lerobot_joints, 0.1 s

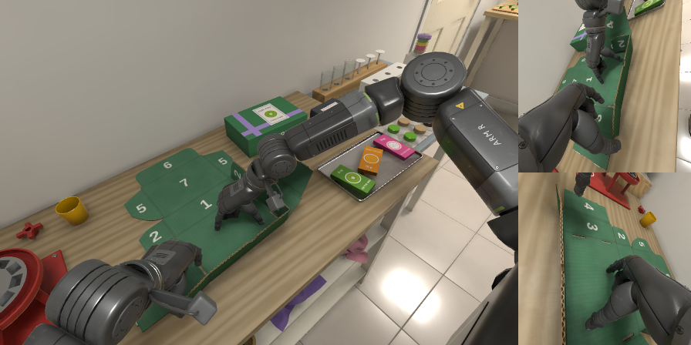R joints 116 24 -122 95 102 -31 8, 521 -14 19, -2 -3 -100, 54 84 -4, 66, tips 15 -8 124, 15 102 125, 6 44 74, -10 40 66, -22 39 60. L joints 96 62 -79 125 87 -63 16, 421 159 102, 0 0 -100, -66 75 0, 52, tips 15 -1 124, 15 -93 125, 6 -44 74, -10 -40 66, -21 -39 60. Torso joints 228. Base. Camera 167 178 585, 57 -43 -70, -63 -77 -4
{"right_j1.pos": 115.6, "right_j2.pos": 24.1, "right_j3.pos": -122.1, "right_j4.pos": 95.0, "right_j5.pos": 102.2, "right_j6.pos": -31.2, "right_j7.pos": 8.2, "right_grip.pos": 69, "right_thumb_x.pos": 15.1, "right_thumb_y.pos": -8.4, "right_thumb_z.pos": 124.2, "right_index_x.pos": 15.0, "right_index_y.pos": 101.8, "right_index_z.pos": 124.8, "right_middle_x.pos": 6.2, "right_middle_y.pos": 43.7, "right_middle_z.pos": 73.9, "right_ring_x.pos": -10.0, "right_ring_y.pos": 39.9, "right_ring_z.pos": 65.8, "right_little_x.pos": -21.6, "right_little_y.pos": 39.1, "right_little_z.pos": 59.6, "left_j1.pos": 96.2, "left_j2.pos": 62.5, "left_j3.pos": -79.1, "left_j4.pos": 125.2, "left_j5.pos": 86.6, "left_j6.pos": -63.2, "left_j7.pos": 16.1, "left_grip.pos": 54, "left_thumb_x.pos": 15.2, "left_thumb_y.pos": -1.3, "left_thumb_z.pos": 123.9, "left_index_x.pos": 14.9, "left_index_y.pos": -92.8, "left_index_z.pos": 125.3, "left_middle_x.pos": 6.2, "left_middle_y.pos": -43.7, "left_middle_z.pos": 74.1, "left_ring_x.pos": -9.8, "left_ring_y.pos": -40.0, "left_ring_z.pos": 66.1, "left_little_x.pos": -21.3, "left_little_y.pos": -39.4, "left_little_z.pos": 59.7, "t1.pos": 228.0, "forward.pos": 0.0, "left.pos": 0.0, "turn_left.pos": 0.0}

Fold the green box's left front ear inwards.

{"right_j1.pos": 114.2, "right_j2.pos": 23.7, "right_j3.pos": -122.7, "right_j4.pos": 94.4, "right_j5.pos": 100.9, "right_j6.pos": -30.0, "right_j7.pos": 8.7, "right_grip.pos": 69, "right_thumb_x.pos": 14.9, "right_thumb_y.pos": -8.4, "right_thumb_z.pos": 124.2, "right_index_x.pos": 15.0, "right_index_y.pos": 101.7, "right_index_z.pos": 124.8, "right_middle_x.pos": 6.2, "right_middle_y.pos": 43.5, "right_middle_z.pos": 73.9, "right_ring_x.pos": -10.0, "right_ring_y.pos": 39.9, "right_ring_z.pos": 65.7, "right_little_x.pos": -21.0, "right_little_y.pos": 39.2, "right_little_z.pos": 58.8, "left_j1.pos": 94.7, "left_j2.pos": 70.9, "left_j3.pos": -78.8, "left_j4.pos": 135.6, "left_j5.pos": 81.9, "left_j6.pos": -63.2, "left_j7.pos": 24.9, "left_grip.pos": 54, "left_thumb_x.pos": 15.2, "left_thumb_y.pos": -1.0, "left_thumb_z.pos": 123.8, "left_index_x.pos": 14.9, "left_index_y.pos": -91.8, "left_index_z.pos": 125.3, "left_middle_x.pos": 6.2, "left_middle_y.pos": -43.7, "left_middle_z.pos": 74.2, "left_ring_x.pos": -9.9, "left_ring_y.pos": -40.0, "left_ring_z.pos": 66.7, "left_little_x.pos": -21.4, "left_little_y.pos": -39.5, "left_little_z.pos": 60.2, "t1.pos": 228.0, "forward.pos": 0.0, "left.pos": 0.0, "turn_left.pos": 0.0}
